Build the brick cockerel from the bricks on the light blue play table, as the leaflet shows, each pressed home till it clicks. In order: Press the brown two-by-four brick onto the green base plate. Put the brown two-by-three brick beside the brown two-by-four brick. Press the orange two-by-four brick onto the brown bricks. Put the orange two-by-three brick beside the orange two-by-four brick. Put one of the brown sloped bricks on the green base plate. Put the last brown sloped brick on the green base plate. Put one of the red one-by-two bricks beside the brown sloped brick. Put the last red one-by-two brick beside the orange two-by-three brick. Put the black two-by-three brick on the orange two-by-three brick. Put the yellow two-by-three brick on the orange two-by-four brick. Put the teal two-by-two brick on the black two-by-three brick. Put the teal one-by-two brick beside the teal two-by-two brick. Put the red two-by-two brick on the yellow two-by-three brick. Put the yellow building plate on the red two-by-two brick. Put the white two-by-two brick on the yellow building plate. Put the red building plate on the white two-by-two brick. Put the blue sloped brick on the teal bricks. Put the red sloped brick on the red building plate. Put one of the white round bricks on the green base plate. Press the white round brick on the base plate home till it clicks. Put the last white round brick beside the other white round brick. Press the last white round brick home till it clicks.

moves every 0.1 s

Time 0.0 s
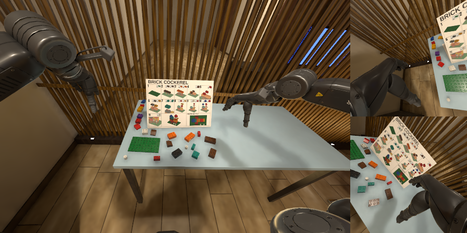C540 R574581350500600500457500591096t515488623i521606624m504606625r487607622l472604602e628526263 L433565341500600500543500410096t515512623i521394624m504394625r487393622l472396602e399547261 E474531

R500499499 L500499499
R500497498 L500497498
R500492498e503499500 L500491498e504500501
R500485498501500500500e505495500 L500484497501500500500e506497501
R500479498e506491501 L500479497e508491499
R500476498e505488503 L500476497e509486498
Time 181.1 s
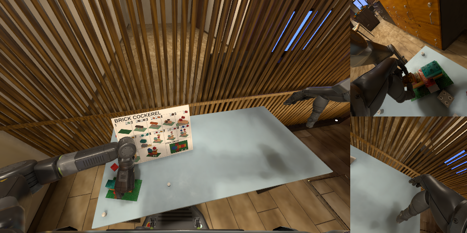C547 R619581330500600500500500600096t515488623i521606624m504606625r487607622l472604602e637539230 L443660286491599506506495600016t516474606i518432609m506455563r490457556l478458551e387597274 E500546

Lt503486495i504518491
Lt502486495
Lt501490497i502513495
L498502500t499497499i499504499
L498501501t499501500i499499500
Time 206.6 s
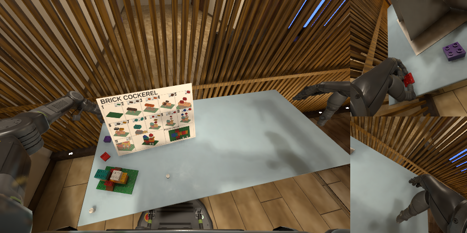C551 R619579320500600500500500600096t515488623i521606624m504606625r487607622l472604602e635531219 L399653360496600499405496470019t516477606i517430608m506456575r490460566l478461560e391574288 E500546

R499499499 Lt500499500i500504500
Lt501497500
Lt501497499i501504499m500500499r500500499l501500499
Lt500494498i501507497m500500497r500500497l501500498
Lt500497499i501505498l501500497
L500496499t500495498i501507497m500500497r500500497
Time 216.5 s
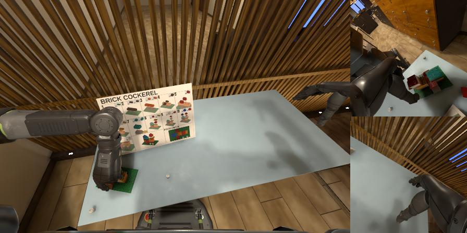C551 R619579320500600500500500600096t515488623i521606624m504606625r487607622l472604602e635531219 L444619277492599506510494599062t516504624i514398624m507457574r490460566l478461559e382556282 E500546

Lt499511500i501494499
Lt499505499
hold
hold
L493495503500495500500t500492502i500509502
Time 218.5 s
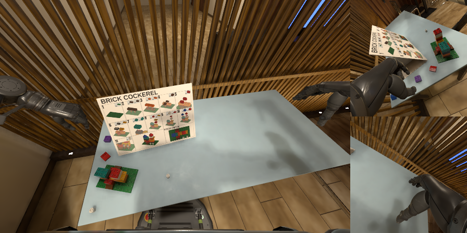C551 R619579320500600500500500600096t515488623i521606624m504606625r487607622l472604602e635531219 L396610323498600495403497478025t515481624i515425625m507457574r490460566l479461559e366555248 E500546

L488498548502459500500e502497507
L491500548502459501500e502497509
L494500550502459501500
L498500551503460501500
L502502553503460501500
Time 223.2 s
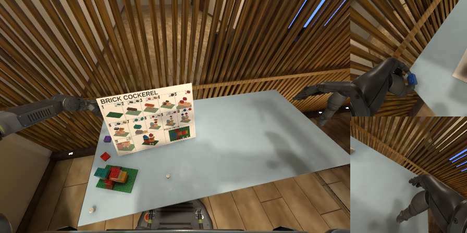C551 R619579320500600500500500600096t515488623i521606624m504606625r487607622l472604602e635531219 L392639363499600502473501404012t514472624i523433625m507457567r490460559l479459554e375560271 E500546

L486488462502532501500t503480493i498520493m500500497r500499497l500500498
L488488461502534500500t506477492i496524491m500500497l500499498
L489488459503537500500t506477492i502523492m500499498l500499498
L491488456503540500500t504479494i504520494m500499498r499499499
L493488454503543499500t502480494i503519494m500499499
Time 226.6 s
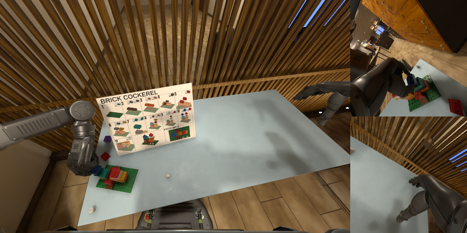C551 R619579320500600500500500600096t515488623i521606624m504606625r487607622l472604602e635531219 L422621282515597480515518597014t515473624i516432625m507455563r490457556l478459551e371563263 E500546

L500501501
L499505502500501500500
L499510502500502499500
L499510502
L500506501
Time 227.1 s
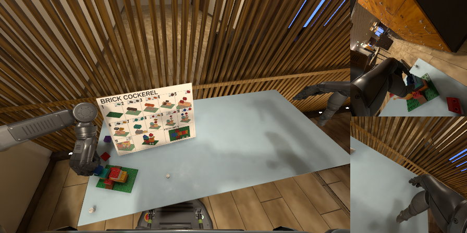C551 R619579320500600500500500600096t515488623i521606624m504606625r487607622l472604602e635531219 L422625283516597480517518597014t514473624i516432625m507455563r490457556l478459551e372564264 E500546

L500502500
L501501499
L502501499
L503500498t503478493
L503501496500498501500
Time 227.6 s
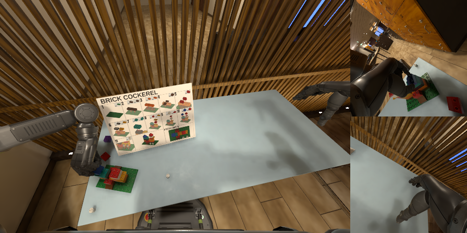C551 R619579320500600500500500600096t515488623i521606624m504606625r487607622l472604602e635531219 L423625283515597480517517597014t515473624i516432625m507455563r490457556l478459551e372564264 E500546

L502501495502496503500
L502501495505494505500
L502501496507494506500
L502501496508501506500
L501501496508509505500
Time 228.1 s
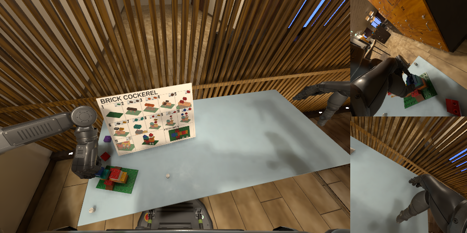C551 R619579320500600500500500600096t515488623i521606624m504606625r487607622l472604602e635531219 L424625281508599489510510599014t515473624i516432625m507455563r490457556l478459551e371563262 E500546

L501502497507513504500
L500502497506511504500t503477492i503523492
L500502498504504503500
L500502498503496502500
L500504499502493501500t503475491i503525491
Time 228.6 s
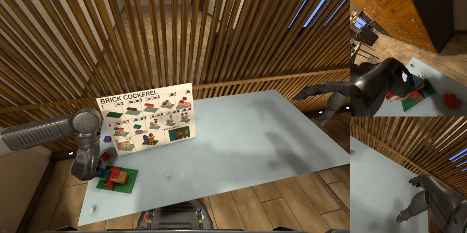C551 R619579320500600500500500600096t515488623i521606624m504606625r487607622l472604602e635531219 L424625280501600498521501598014t515473624i516432625m507455563r490457556l478459551e371563263 E500546

L500505500501494501500t504470488i504529488
L500506500t505465485i506534485
L500508500t505464485
L499510500i504535484
L499509501t504464484i506534485
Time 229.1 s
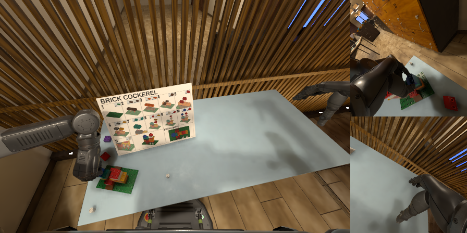C551 R619579320500600500500500600096t515488623i521606624m504606625r487607622l472604602e635531219 L424627280500600499516501599013t516472624i515433624m507455563r490457556l478459551e371564263 E500546

L499508501
Lt503466486i506533486
L499506500t503468488i506531488
L499503500t503470489i505529489
Lt503472490i505527490
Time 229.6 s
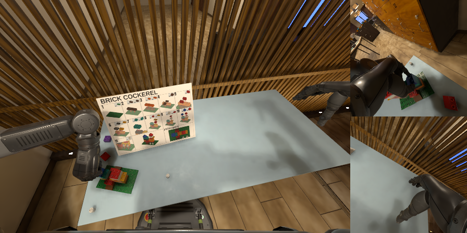C551 R619579320500600500500500600096t515488623i521606624m504606625r487607622l472604602e635531219 L424626280500600500516500599014t515472624i515433625m507455563r490457556l478459551e371564263 E500546

Lt502474491i504525491
Lt502476492i503524492
Li504524492
hold
L500503501t501487497i502512497
L499502501t499500500i499500500
L499501501t500501500i499499500
Lt500501500
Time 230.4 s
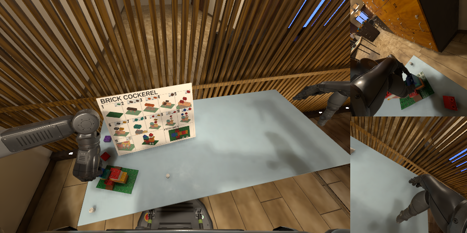C551 R619579320500600500500500600096t515488623i521606624m504606625r487607622l472604602e635531219 L424627280501600499515501599017t515474624i515430625m507455563r490457556l478459551e371564263 E500546

L500500500t500502500i500499500
L500499500t500503500i500498500
L499494500t500507500i500495500m500501504r500502504l500500502
L499487500t500505500i500495500m500502507r500501503l500501503
L500476502500497500500i500498500m500502507r500502507l501502506
L501465506500493500500m500500506r500501505e498487498
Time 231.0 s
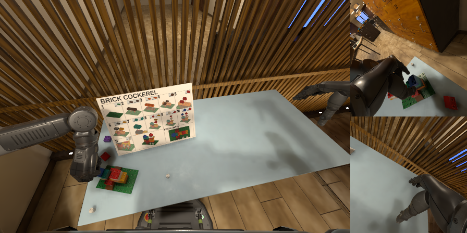C551 R619579320500600500500500600096t515488623i521606624m504606625r487607622l472604602e635531219 L424622280501600499514500599024t515481624i515425625m507457569r490459560l478460555e371562262 E500546

L502458512500485500500m500499504r500500504l500500503e498484498
L503457520500475500500m500499503r500500502l500500502
L504461526500467500500r500500502
L505465531500461500500
L505468533500459499500r500501501l500500501
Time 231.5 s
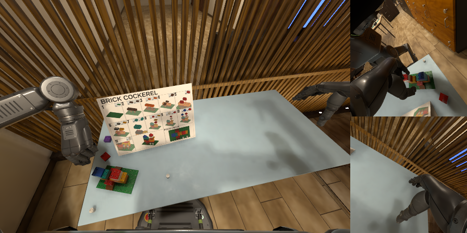C551 R619579320500600500500500600096t515488623i521606624m504606625r487607622l472604602e635531219 L426602291500600500470500595025t515481624i515425625m507456574r490459565l478461559e370556261 E500546

L505472533500458499500
L505475533500458500500
L505477532500459500500e499492497
L506478533501458500500e498492495
L505479533501458500500e498492494
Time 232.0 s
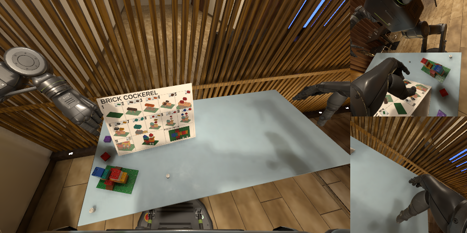C551 R619579320500600500500500600096t515488623i521606624m504606625r487607622l472604602e635531219 L429589307501600500414500550025t515481624i515425625m507456574r490460566l478461559e369553260 E500546

L505481532500458500500
L505482532500458500500
L505484533500458500500
L505484533501458500500
L506485533501458500500
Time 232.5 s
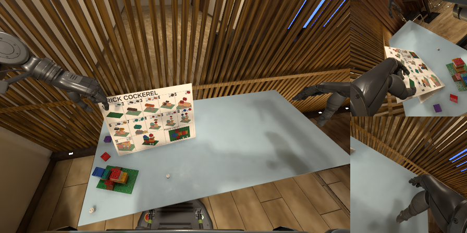C551 R619579320500600500500500600096t515488623i521606624m504606625r487607622l472604602e635531219 L432580324500600500402500479025t515481624i515425625m507456574r490460566l478461559e369551259 E500546

L506486532501459500500
L506486533500458500500e503489508
L506487533500458501500
L506488533501458501500
L506490533501458501500
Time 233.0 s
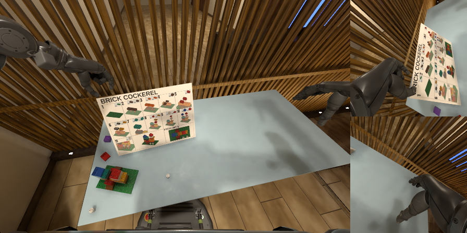C551 R619579320500600500500500600096t515488623i521606624m504606625r487607622l472604602e635531219 L434574339500600500435499424025t515481624i515425625m507456574r490460566l478461559e372545264 E500546

L506492531501461500500
L505495528500464500500
L504498523500470500500
L502502517501477501500e513491517
L501503511501485501500e509493511
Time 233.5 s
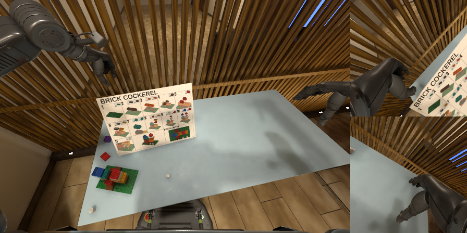C551 R619579320500600500500500600096t515488623i521606624m504606625r487607622l472604602e635531219 L437571352500600500490500400025t515481624i515425625m507456574r490460566l478461559e379540275 E500546

hold
hold
L499500499
hold
hold
hold
L499500499
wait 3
